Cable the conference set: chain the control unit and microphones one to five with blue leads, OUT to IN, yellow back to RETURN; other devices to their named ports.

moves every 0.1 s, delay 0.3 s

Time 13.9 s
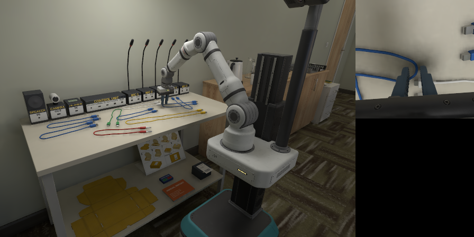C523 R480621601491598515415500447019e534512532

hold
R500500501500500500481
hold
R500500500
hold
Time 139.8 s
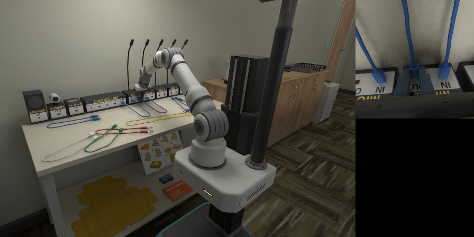C523 R435617612474591532423500436015e494531518

R492500509
hold
hold
R495500506502500502500
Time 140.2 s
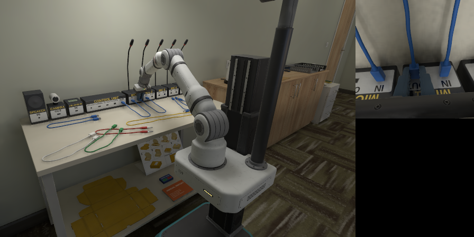C523 R435617613473591533423500436015e494532518

R497500503
R499500501501500501500
R500500499500500500500
R501500499
hold
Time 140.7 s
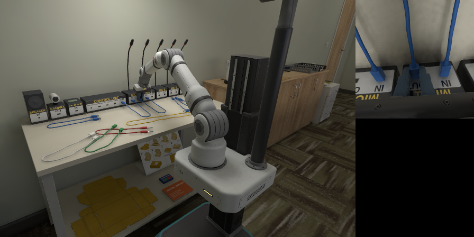C523 R435617613473591533423500436015e494531518

hold
R501500499500500500513
hold
hold
hold
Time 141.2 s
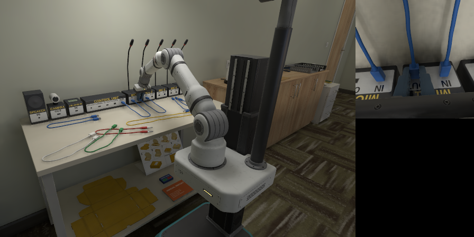C523 R435617613473590533423500436015e494531518

hold
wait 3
R503491496
R507481491
R513473483
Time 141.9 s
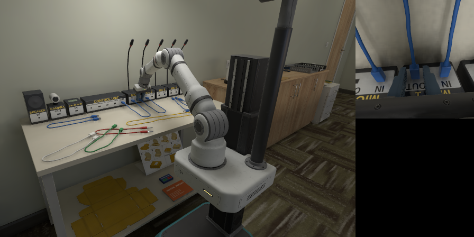C523 R435617612473590533423500436028e495531518

R518473477
R521476472
R522481471
R518488476499500499500
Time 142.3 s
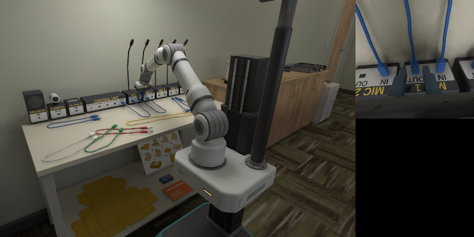C523 R440607606473590533423500436028e499520511

R513492484
R506497492
hold
hold
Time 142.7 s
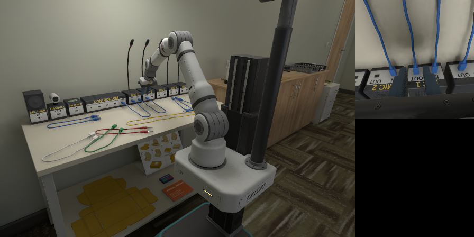C523 R448601597473591533423500436028e505510502

hold
B501500500
B508500500
B521500500
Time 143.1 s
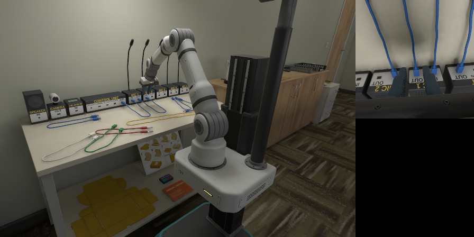C523 R449601595473591532423500436028e505509502

B531500500
B532500500
B525500500
hold
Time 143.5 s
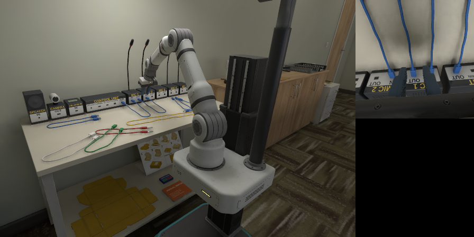C523 R444601592473591532423500436028e499509497

hold
hold
hold
hold
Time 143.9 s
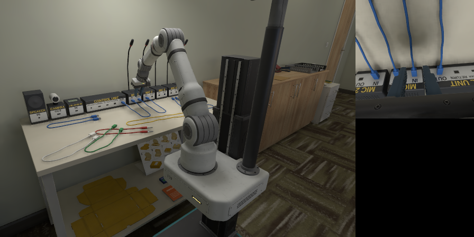C523 R437601586474591533423500436028e494509493

hold
R491501492497506498504
R482502483493512496500
R472503474490520494500
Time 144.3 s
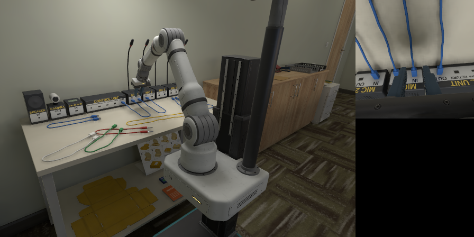C523 R438601586473591532423500436028e494509493

R468504469489526494500
R465504466490530496500
R465504467492533498500
R467504468494534500500
